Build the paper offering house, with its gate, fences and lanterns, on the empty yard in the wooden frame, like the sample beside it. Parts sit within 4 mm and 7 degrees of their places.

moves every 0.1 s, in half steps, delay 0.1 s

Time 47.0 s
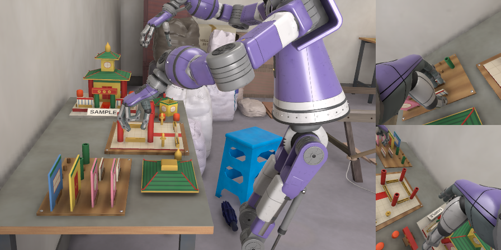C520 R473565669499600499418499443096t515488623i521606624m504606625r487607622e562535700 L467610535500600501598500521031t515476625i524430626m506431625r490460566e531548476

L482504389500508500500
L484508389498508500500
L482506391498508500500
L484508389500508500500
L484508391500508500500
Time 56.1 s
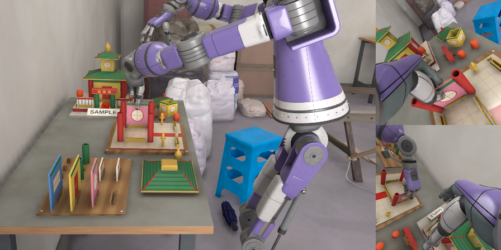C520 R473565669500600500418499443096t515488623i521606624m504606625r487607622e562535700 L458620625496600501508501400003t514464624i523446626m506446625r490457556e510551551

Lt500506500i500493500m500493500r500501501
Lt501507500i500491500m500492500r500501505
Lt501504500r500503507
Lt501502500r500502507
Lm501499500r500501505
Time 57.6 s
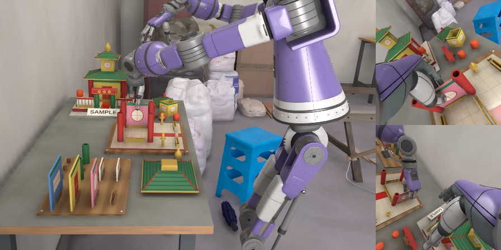C520 R473565669500600500418499443096t515488623i521606624m504606625r487607622e562535700 L458620625496600501508501400020t515471624i523436626m507436625r490460566e510551551

hold
hold
hold
hold
L500480500i500501500
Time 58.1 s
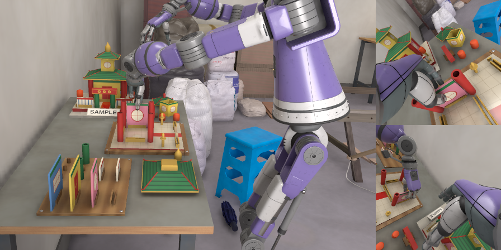C520 R473565669500600500418499443096t515488623i521606624m504606625r487607622e562535700 L458620625496600501508501400020t515471624i523436626m507436625r490460566e510551551

L500456500t500499500m500501500
L497424492500498500500
L496410480500494498500e473454442
L487424447500482500500e475458416
L480460413502472498500e485474395
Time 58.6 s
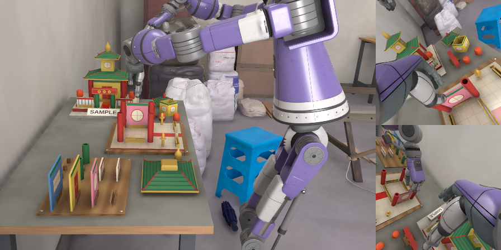C520 R473565669500600499418499443096t515488623i521606624m504606625r487607622e562535700 L458604622496600500512501401018t515470624i523436626m507436625r490460566e506545543

L476490392502466498500e496488390
L476502388502466498500e505492395
L476504386500464498500
L474508386500464498500
L474506386500464498500
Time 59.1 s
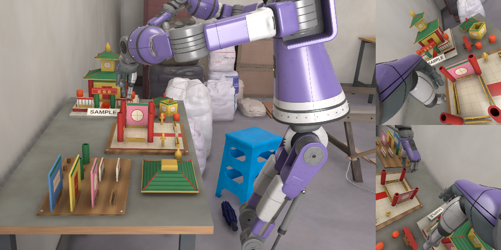C520 R473565669500600499418499443096t515488623i521606624m504606625r487607622e562535700 L452602594497600500541501409018t515470624i523436626m507437625r490460566e505541516

L474506388500464498500
L474506386500464500500e528490427
L476506386500464500500e528490433
L476506386500464500500e531492439
L474506388500464498500e529494445
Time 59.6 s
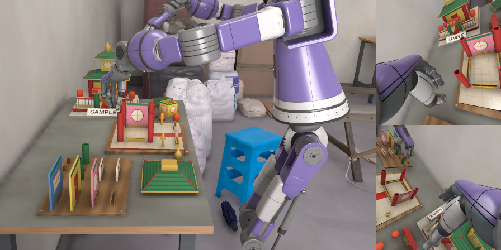C520 R473565669499600500418499443096t515488623i521606624m504606625r487607622e562535700 L445603565497600499568502427018t515470624i523436626m507437625r490460566e512539496

L474504388502464498500e528494451
L474508386500464498500e528496455
L474504386500464500500e529494461
L476508388500466500500e525496468
L474506384500464500500e523494470
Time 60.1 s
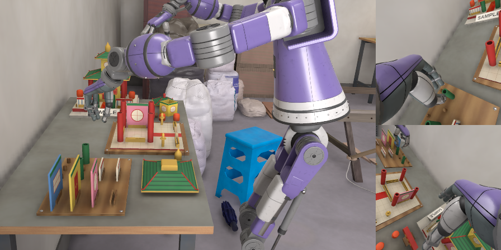C520 R473565669500600500418499443096t515488623i521606624m504606625r487607622e562535700 L439605536499600500587501451018t515470624i523436626m507437625r490460566e519538484

L474508386500464498500
L474504384500462498500
L474504386500464500500
L474506386500464500500
L474508386500464500500
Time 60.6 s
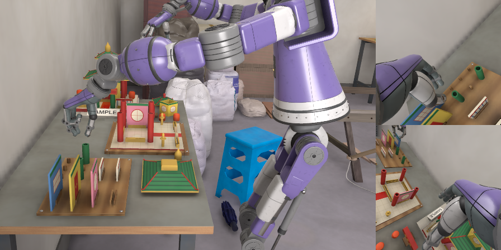C520 R473565669499600500418499443096t515488623i521606624m504606625r487607622e562535700 L432606507500600500598500481018t515470624i523436626m507437625r490460566e524538478

L476510390500464500500
L477516396500466500500e489504513
L484528431500478500500
L491536465498490500500
L497530488498496500500
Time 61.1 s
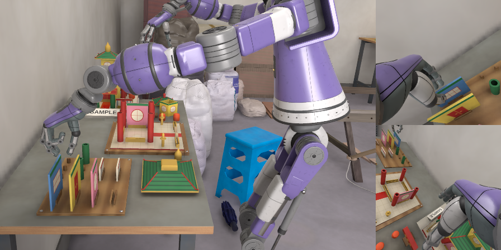C520 R473565669500600500418499443096t515488623i521606624m504606625r487607622e562535700 L427611483500600501600500507018t515470624i523436626m507437625r490460566e522539480

hold
hold
hold
hold
B506501500
B514502500
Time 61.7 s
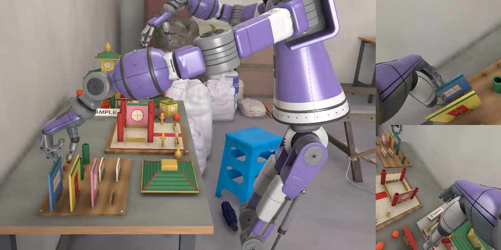C520 R473565669500600500418499443096t515488623i521606624m504606625r487607622e562535700 L427614482500600500600500509018t515470624i523436626m507437625r490460566e522541482

B516503500
B510502500
hold
hold
R508496501500500500500
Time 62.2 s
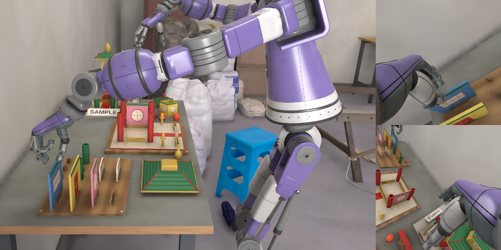C520 R467565668500600500418500443096t515488623i521606624m504606625r487607622e556535699 L421614482500600500600500508018t515470624i523436626m507437625r490460566e516541482

hold
hold
hold
hold
L502514502t500498500i500504500m500503500
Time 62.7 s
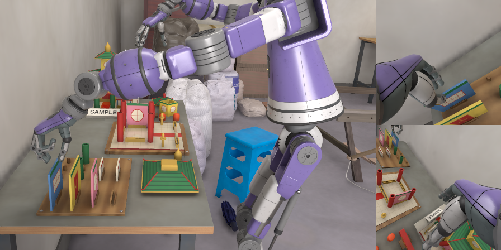C520 R468565669500600500418500443096t515488623i521606624m504606625r487607622e557535699 L422614482500600500600500508018t515470624i523436626m507437625r490460566e517541482

L500532502t500496500i500506500m500505500
L500538500t500496500i500506499
L500530498t500496500i500507499m500505500
L500520500t500496500i500506500m500505500
L500514500t500496500m500505500
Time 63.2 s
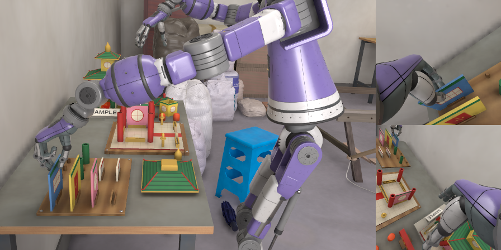C520 R468565669500600500418500443096t515488623i521606624m504606625r487607622e557535699 L422620482500600500600500508008t515466624i523443625m507442625r490460566e516545485

L500506500t500496500i500504500m500505500
Lt500498499i500502499m500501499
Lt500493497i499504498m499502498r500500499
Lt501487495i498506497m499504497r500500497
Lt501486495i498507497m499505497
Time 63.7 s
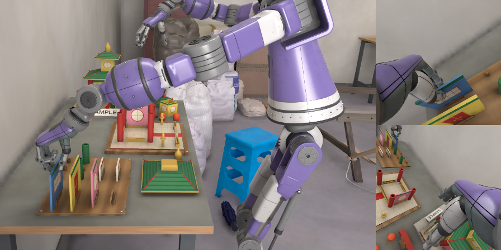C520 R469565669500600500418500443096t515488623i521606624m504606625r487607622e557535699 L422621482500600500600500508003t515464625i524447626m507446625r490460566e515546485

Lr500500497
L500496500m500505498r500500497
L500480500
L500460502r500500497
L501432512
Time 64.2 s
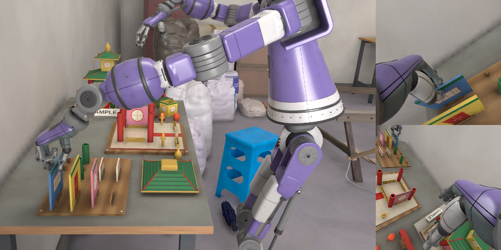C520 R468565669500600500418500443096t515488623i521606624m504606625r487607622e557535699 L422620482500600500600500509001t515462624i523447625m506446624r490460561e516545485

L504416528r500499497
L509424557
L514448589e505468484
L517468605r500499499e496480498
L516472609e491488507
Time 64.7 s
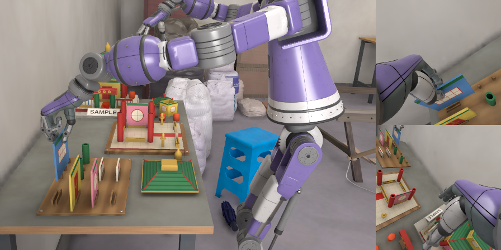C520 R469565669500600500418500443096t515488623i521606624m504606625r487607622e557535699 L423604491500600500600500509000t515462624i523447625m506446625r490459557e519536478

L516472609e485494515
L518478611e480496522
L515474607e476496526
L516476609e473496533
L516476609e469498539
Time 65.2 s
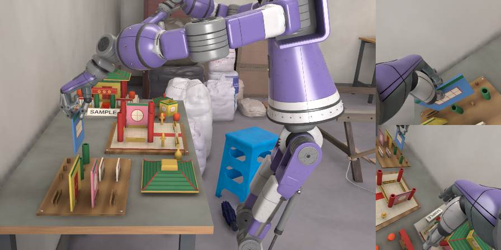C520 R468565669500600500418500443096t515488623i521606624m504606625r487607622e557535699 L428597521500600500600500509000t515462624i523447625m506446625r490458556e515534482

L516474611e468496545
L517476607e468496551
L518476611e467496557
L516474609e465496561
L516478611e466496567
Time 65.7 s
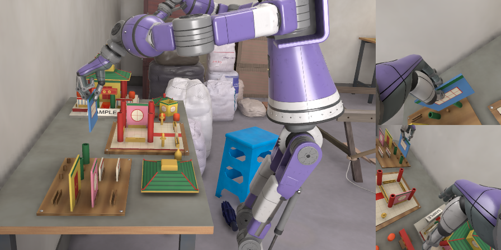C520 R469565669500600500418500443096t515488623i521606624m504606625r487607622e557535699 L432591546500600500600500509000t515462624i523447625m506446625r490458556e507533493

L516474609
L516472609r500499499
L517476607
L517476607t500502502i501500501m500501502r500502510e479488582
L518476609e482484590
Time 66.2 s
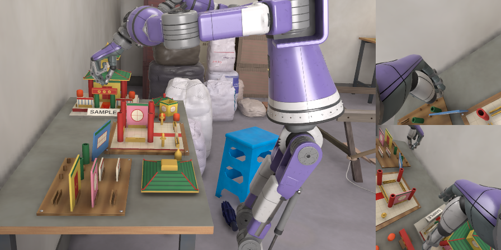C520 R469565669500600500418500443096t515488623i521606624m504606625r487607622e557535699 L436585574500600500600500509000t515457622i523449624m506449624r490457556e499532512

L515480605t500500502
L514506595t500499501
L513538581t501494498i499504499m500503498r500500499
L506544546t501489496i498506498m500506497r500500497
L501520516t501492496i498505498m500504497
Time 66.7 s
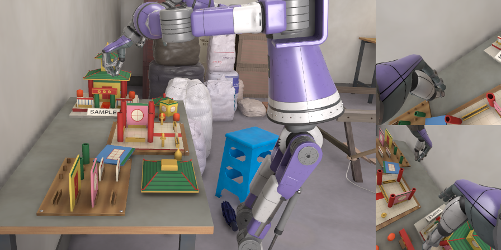C520 R469565669500600500418500443096t515488623i521606624m504606625r487607622e557535699 L440584602500600500600500509000t515459625i524449626m506449626r490460566e497532534

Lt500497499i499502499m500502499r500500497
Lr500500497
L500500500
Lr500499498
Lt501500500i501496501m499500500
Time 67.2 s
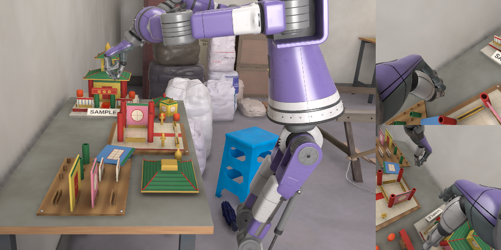C520 R469565669500600500418500443096t515488623i521606624m504606625r487607622e557535699 L441586604500600500600500509000t515459624i523450625m507450625r490459561e497534536

Lt497518503i504474503m501488502r500501506
L500500500t500546500i503448497m502456501r499493533
Lt499565489i499432484m499437493r497453554
Lt499554485i496449482m497439484r499421541
Lt500536482i495471484m496459481r501423512
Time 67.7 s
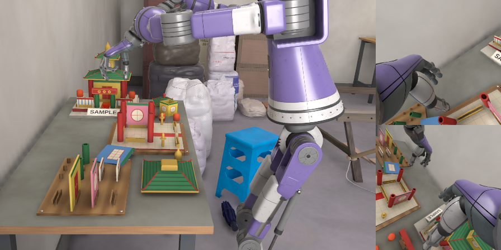C520 R469565669500600500418500443096t515488623i521606624m504606625r487607622e557535699 L441586604500600500600500509079t515499626i527400624m508410627r489452595e497534537

Li496489491r498455492
Lr499484493
Li499500500m500500501r499493497
L501508490500502500500t500493506i500507507m500508507r499503504
L506518473500504500500t500488510i500511510m500512510r500510508
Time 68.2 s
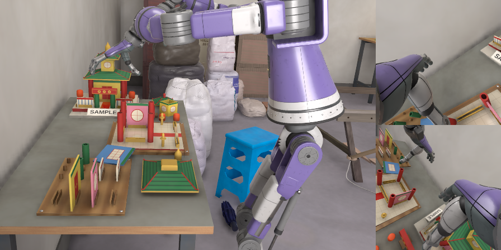C520 R469565669500600500418500443096t515488623i521606624m504606625r487607622e557535699 L441586604500600500600500508096t515535608i521371607m504370609r488374607e497534537

L510536449502508500500t500488509i500512510m500513510r500511509
L514552427504514500500t500492505i500507505m500506504r500504504
L514564412504516500500t500496502i500506503m500505503r500504503
L518568408506516499500m500501500e523528396
L518566410506516499500t500505497i500505502m500503501e530522403
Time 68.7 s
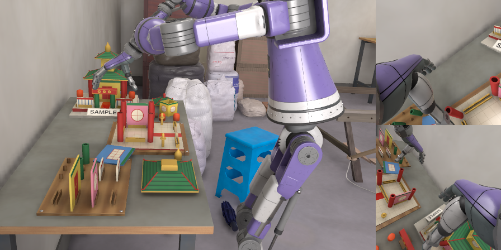C520 R468565669500600500418500443096t515488623i521606624m504606625r487607622e557535699 L443596590500600502600500500096t515521618i521384619m504383620r488383616e499540520

L518566408504516498500t500506496i500501501e534520409
L516574412504516498500t500500499m500501501e539524420
L515584420504514500500t500495502i500499499m500499500e539528436
L511590439504512500500t500491504i500503501m500501500e533532459
L508602453502508500500t500498501i500499500m500501500e526540482
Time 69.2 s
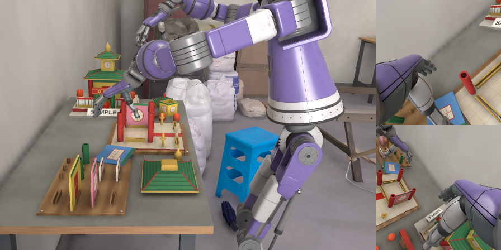C520 R469565668500600500418500443096t515488623i521606624m504606625r487607622e557535699 L447615568501600506599500486096t515522617i521387620m504386621r488386617e508546498

L504592474502506500500t500500501i500501501
L501568488t500495502i500504502m500503501
L502540498t500501500i500501500m500499500
L502518500i500498499m500499500
hold
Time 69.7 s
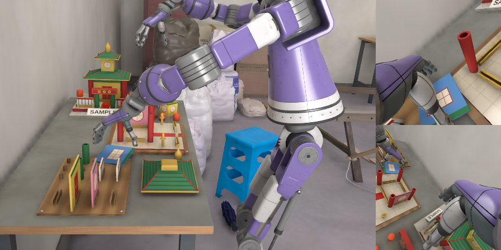C520 R468565669500600500418500443096t515488623i521606624m504606625r487607622e557535699 L449635561502600507598500481096t515516620i521390621m504388621r488386617e512554497

hold
L498500500
hold
Lt500499500i500501500r500501500
L500506500t500498501r500503502
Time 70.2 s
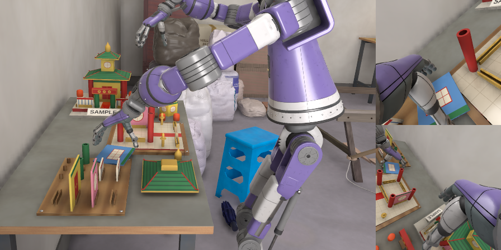C520 R468565669500600500418500443096t515488623i521606624m504606625r487607622e557535699 L449635561501600507598500481096t515520619i521387620m504386621r488386617e512555497

L500514500t500494502i500503501m500501500
L500524502t500498501i500501501m500502501
L500530504t500498501i500499500m500501500
L502528504t500494502i500502501m500502501
L500522502t500501500i500501501m500501501
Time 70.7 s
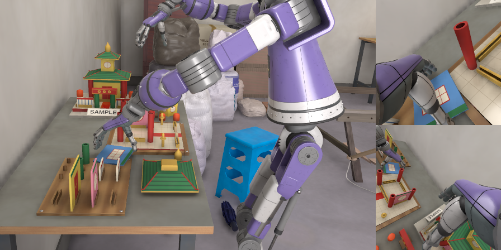C520 R468565669500600500418500443096t515488623i521606624m504606625r487607622e557535699 L449639562502600507598500481096t515516620i521388621m504388621r488388619e512557499

L500514500t500499500i500502501
Lt500494502i500504502m500502501
Lt500502499i501500500m500500501
Li500499499
Lt500506498i500498499m500499500
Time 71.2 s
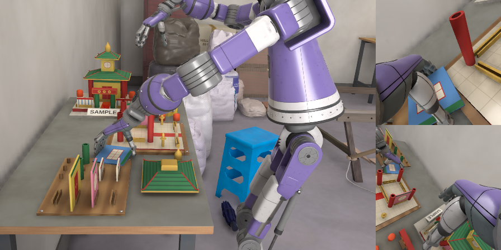C520 R468565669500600500418500443096t515488623i521606624m504606625r487607622e557535699 L449642562501600507598500481096t515511622i521392622m504389623r488388619e513559501

Lm500501500r500501501
Lt501497502i500503502m500506502r500506502
hold
Lt500496503i500505503m500505502r499506501
Lt500497502i500504502m500504501r499505501
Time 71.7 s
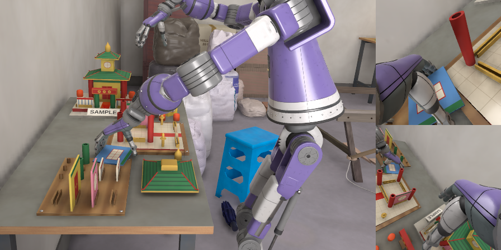C520 R468565669500600500418500443096t515488623i521606624m504606625r487607622e557535699 L449642562501600507598500481096t515516621i521391622m504392624r488392621e513559501

Lt500496502i500504502m500506501r500506500
Lt500499500i500499500m500505500r500501500
Lt500497501i500501500m500499500r500501500
Lt500491503i500503501m500499500r500501500
Lt499488504i500505502r500502501
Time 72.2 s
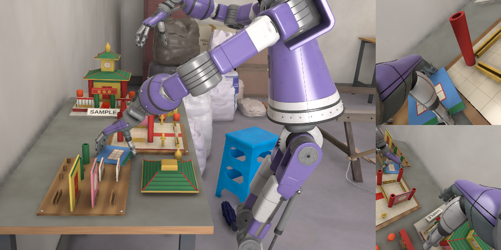C520 R468565669500600500418500443096t515488623i521606624m504606625r487607622e557535699 L449642562501600507598500481096t515515622i521394624m504397625r487397621e513559501

Li500504501m500502500r500502501
Lt499488503i500505501m500503500
Li500505502
hold
hold
